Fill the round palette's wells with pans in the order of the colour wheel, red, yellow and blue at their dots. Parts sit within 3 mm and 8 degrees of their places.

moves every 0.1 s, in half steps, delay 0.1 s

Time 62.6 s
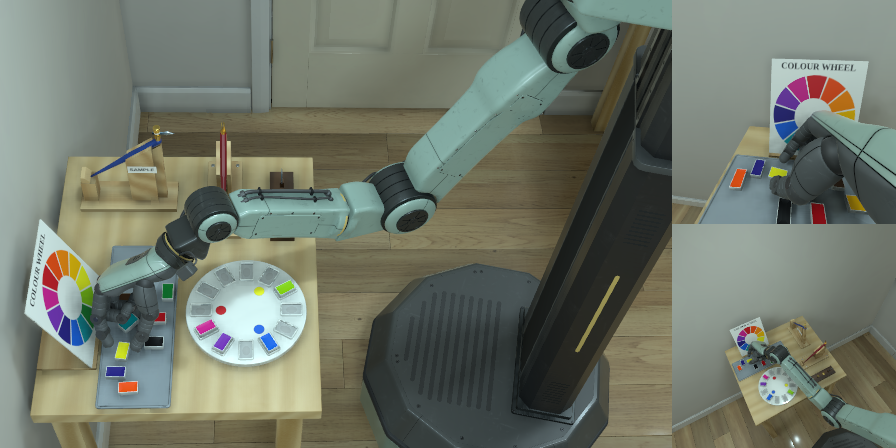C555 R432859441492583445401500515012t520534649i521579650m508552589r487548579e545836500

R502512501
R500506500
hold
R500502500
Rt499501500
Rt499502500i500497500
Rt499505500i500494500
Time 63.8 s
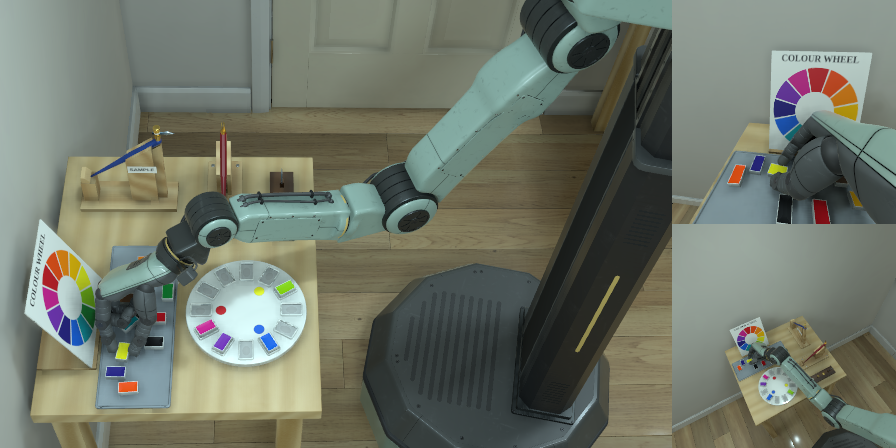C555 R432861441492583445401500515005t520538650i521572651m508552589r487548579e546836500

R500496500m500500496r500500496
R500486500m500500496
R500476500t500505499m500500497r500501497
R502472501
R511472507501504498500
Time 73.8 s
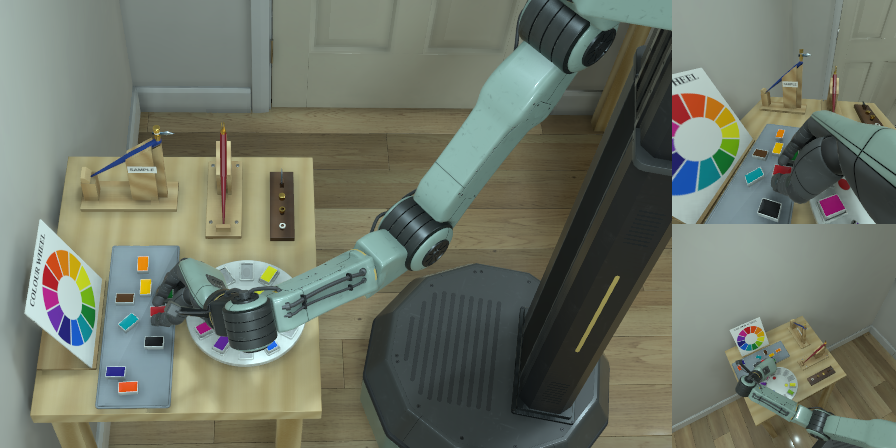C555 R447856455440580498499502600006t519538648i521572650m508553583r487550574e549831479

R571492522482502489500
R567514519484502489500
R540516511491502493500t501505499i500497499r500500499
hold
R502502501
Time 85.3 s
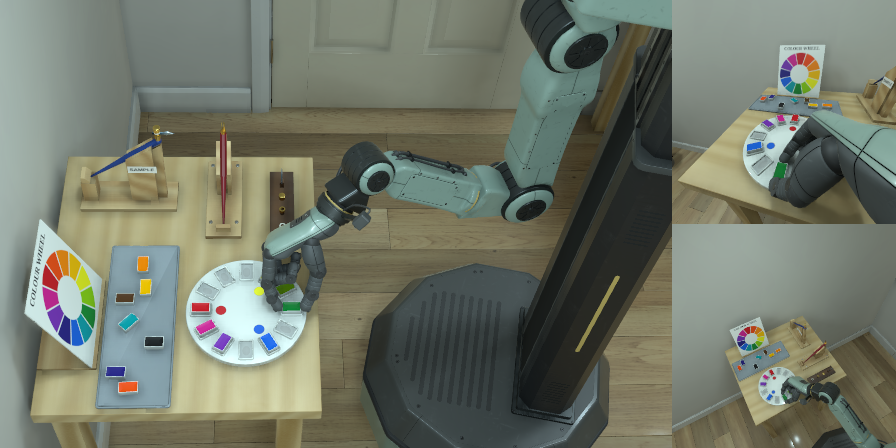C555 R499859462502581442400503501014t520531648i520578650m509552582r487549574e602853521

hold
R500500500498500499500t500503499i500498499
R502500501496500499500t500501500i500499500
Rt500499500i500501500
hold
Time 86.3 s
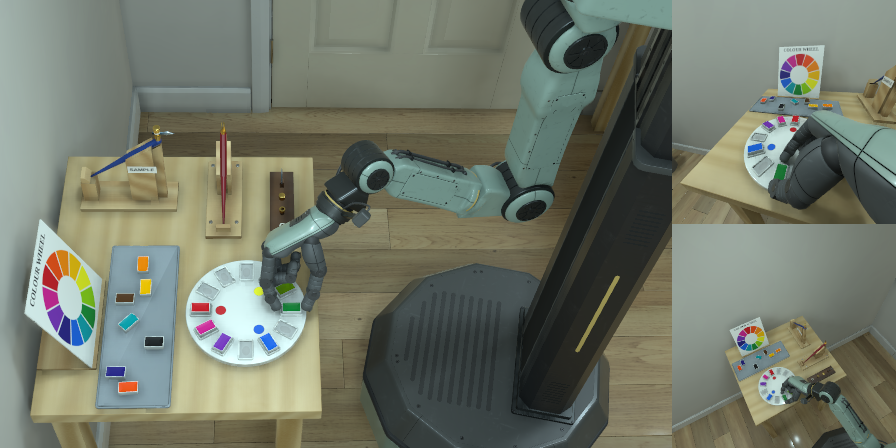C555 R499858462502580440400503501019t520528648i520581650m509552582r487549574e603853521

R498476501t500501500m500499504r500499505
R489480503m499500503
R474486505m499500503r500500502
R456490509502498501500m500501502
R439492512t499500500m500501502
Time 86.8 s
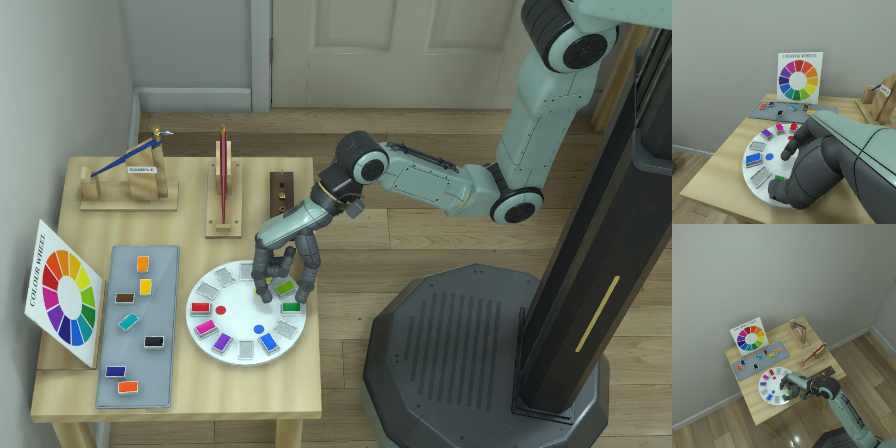C555 R495853463502580440400503501020t520529648i520584650m508551588r487548579e597853519

R423496514502500501500
R412498517503500503500
R410498519
R410500519
R410500519504500501500
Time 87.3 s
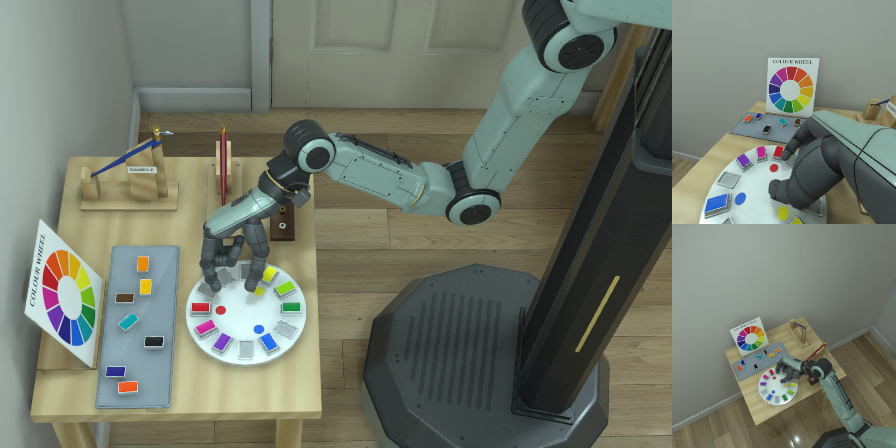C555 R473852467502581442400502500021t519528648i520584650m508552589r487548579e578851516

R408500518
R408500518503500503500
R410502517
R423506516
R439510512503502503500
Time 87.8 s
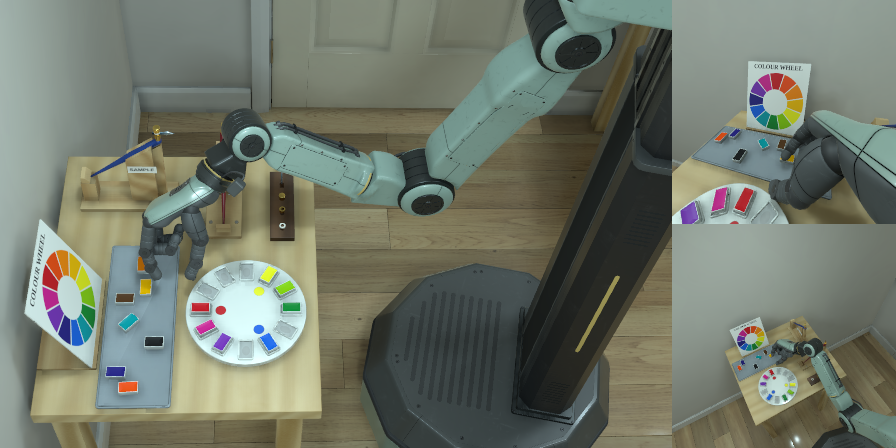C555 R448853472502582443400502498021t519528648i520584650m508552589r487548579e557844516

R458512509
R474510505501500502500
R487504503501500502500
hold
hold
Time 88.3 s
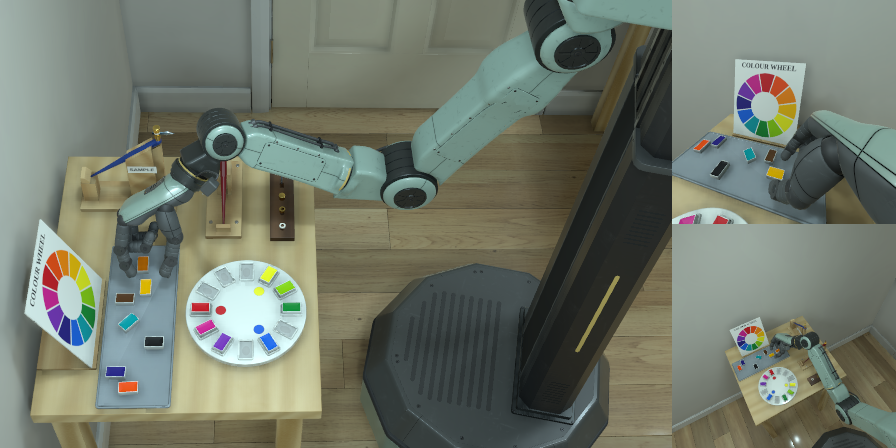C555 R439855474501583445400500498021t519528648i520584650m508552589r487548579e549840516

hold
hold
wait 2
R497504495t500503500i501495499
R494510492t500504500i501494499
R494514492t500504500i500495500
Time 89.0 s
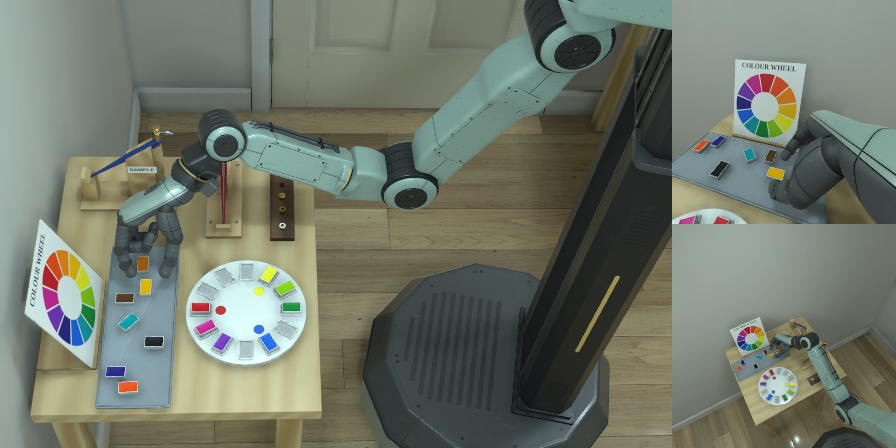C555 R439855473501583445400500499019t519529648i520583650m508552589r487548579e549840516

R494514492t500499500i499500500
R495516495t500503500i500497500m500500498r500500498
R499520498t500500501i500499500m500500501r500500501
R501518498t500501500m500500501r500500501
R500514500t500504499i500496499m500500499r500500499
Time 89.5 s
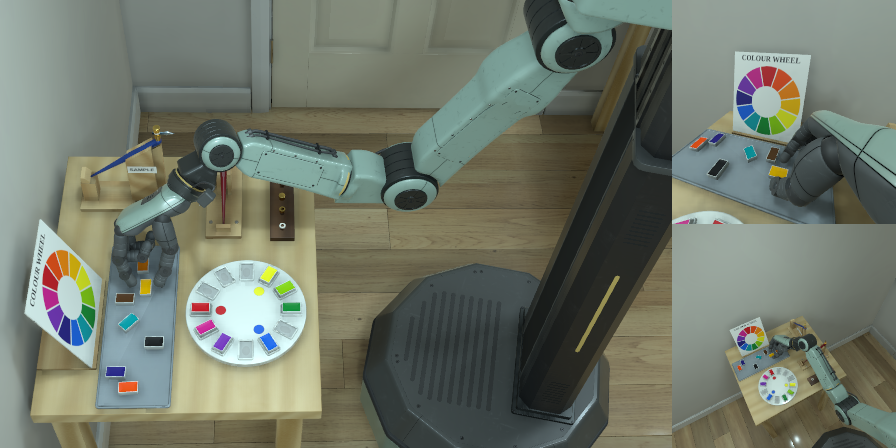C555 R437860472501583445400500499013t520533649i520578650m508552589r487548578e549840515

R500508500t500501500i500499500m500501500r500500501
Ri500501500r500500501
Rm500500501r500500501
hold
Rt499502500i500499500
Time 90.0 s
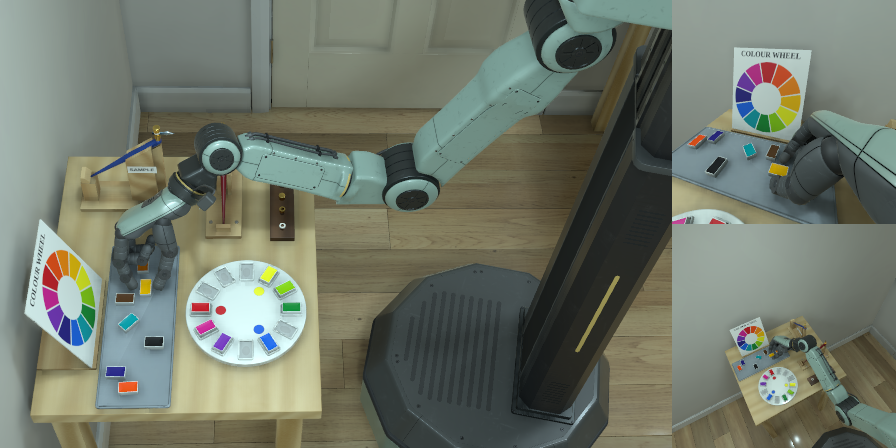C555 R437862472501583445400500499012t520534649i521578650m508553590r487548580e549840515

Rt499505500i500496500
Rt499505500
Rt499506500i500496500
Rt499505499i500496500
Rt499501499i500498500
Rt499504499i500497499m500500499r500500499
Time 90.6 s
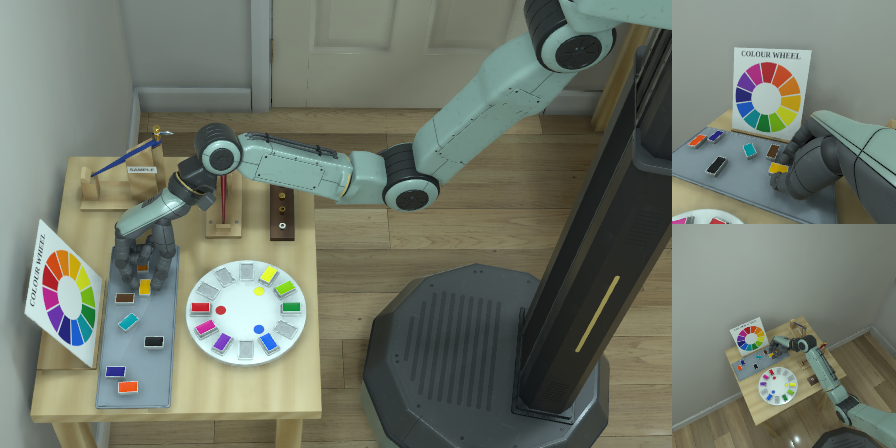C555 R437862472501583445400500499005t521539649i521574650m508552589r487548580e549840515

Rm500500496r500500497
R500500500t499505499i500497499r500500496
R500494500m500500496
R500486500m500500497r500501497
R500478500
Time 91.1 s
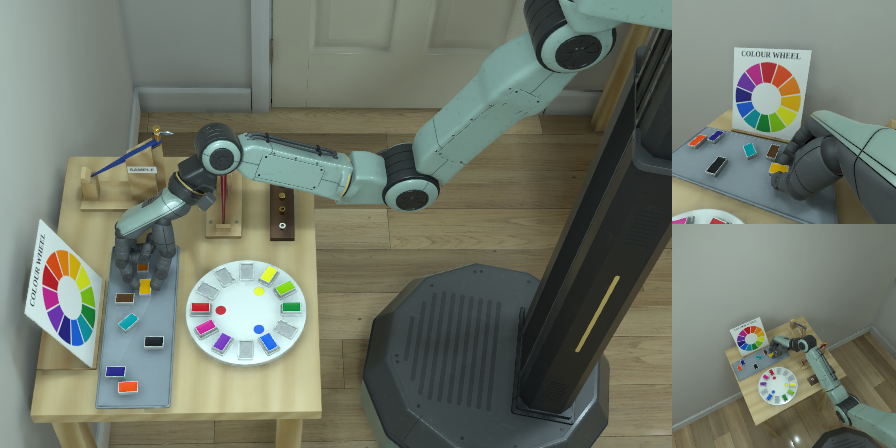C555 R437861472501583445400500499004t520540649i521574650m508553585r487548576e549840515

R502474501
R512472503501500498500
R526474505501500496500
R545478508504502495500
R563482513505502491500
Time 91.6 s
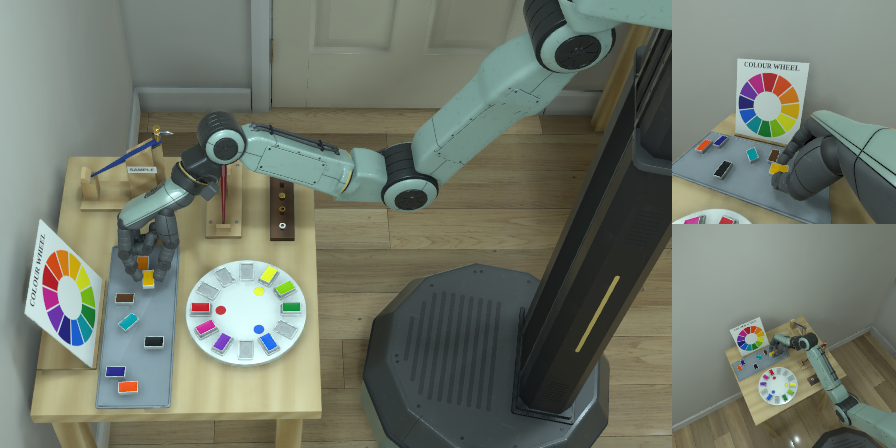C555 R440855472502584445400501499004t519540649i521574650m508553583r487549574e549840515

R581490516505500491500t501504499m500500499r500500499
R592498519505500491500
R596502520505500491500
R594504520507500491500
R583508517507500491500
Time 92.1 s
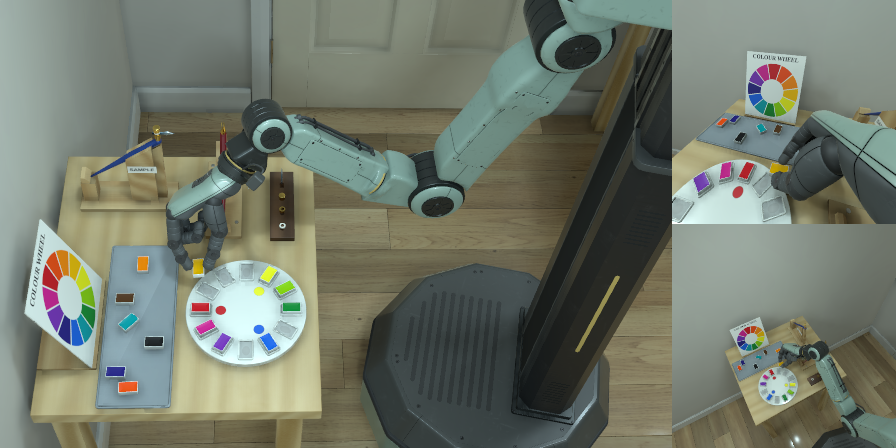C555 R463852477506586449400508501004t520540649i521574650m508553583r487549573e563847516

R567512512505500491500
R547512509503500490500
R529510506502500492500
R513506504
hold
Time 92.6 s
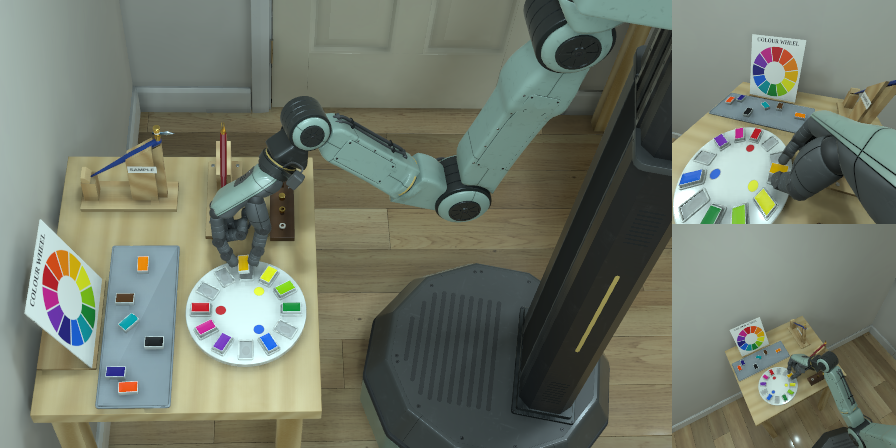C555 R479855481511587452401515503004t520540649i521574650m508553583r487549573e574850517

hold
hold
hold
hold
hold
R502510501502502501500
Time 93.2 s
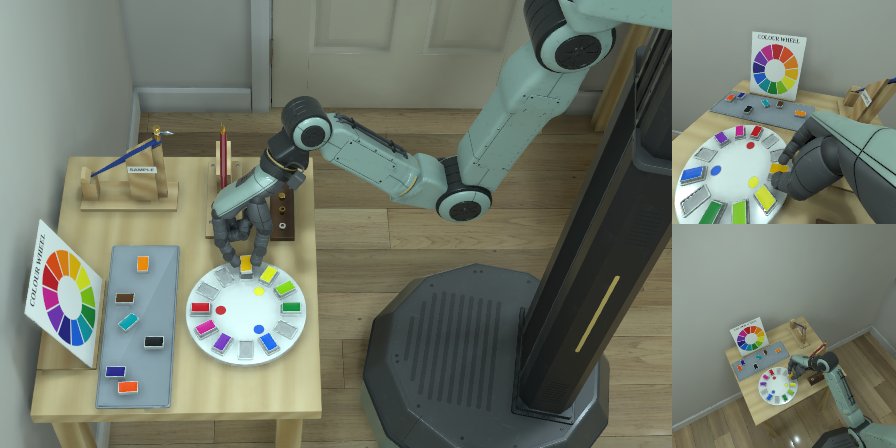C555 R480855481512587453401515503004t520540649i521574650m508553583r487549573e574850517

R504518499504506501500
R502516499
R501510498
R498506499499500502500
R498502499498500506500
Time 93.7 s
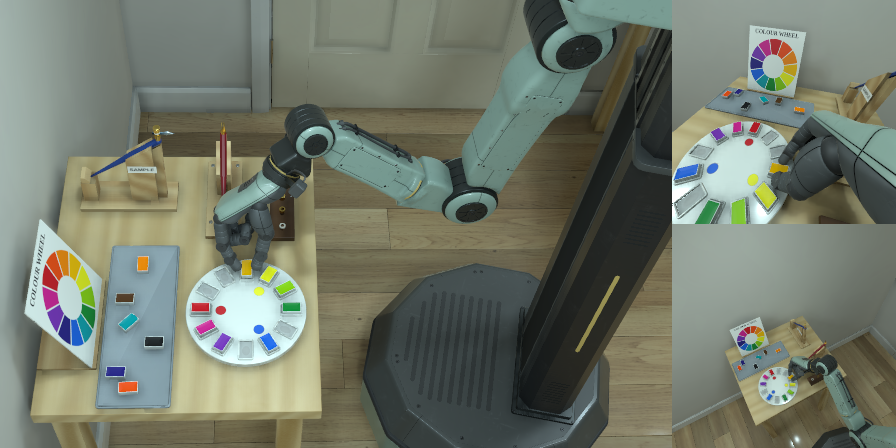C555 R480858480510588454401515505004t520540649i521574650m508553583r487549573e577851517

R502502501498498514500
R506502500498498522500
R506502500498500516500
R502502499496500505500
R498504501489500501500
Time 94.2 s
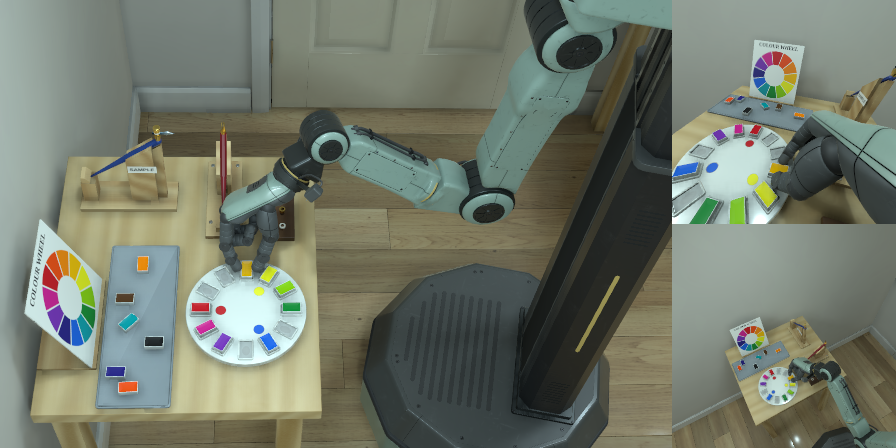C555 R480859480500588452400502504004t520540649i521574650m508553583r487549573e585852518

R499506504484500500500
R501504504
hold
hold
R500500500498500499500t501503499
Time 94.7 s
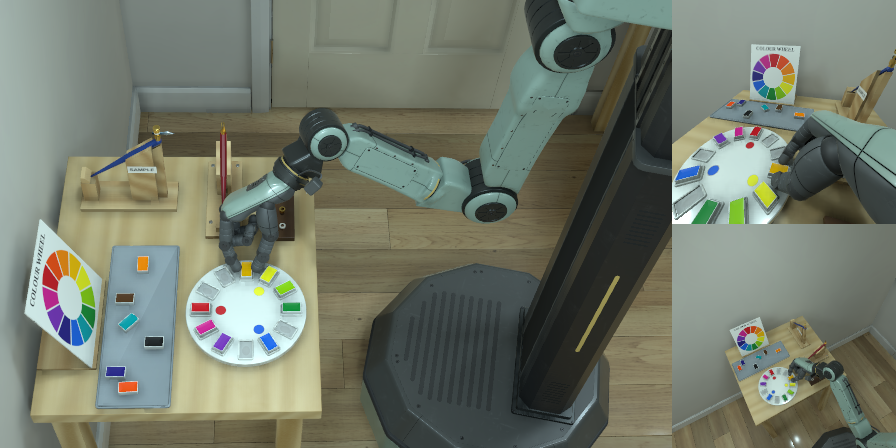C555 R480860481500584446400503504004t520540649i521574650m508553583r487549573e587852519

R500500500496500501500t500501500i500499500
Rt500499500i500501500
hold
Rt500499500i500501500
R500498500t500499500i500501500
R500492500t500497500i499503500
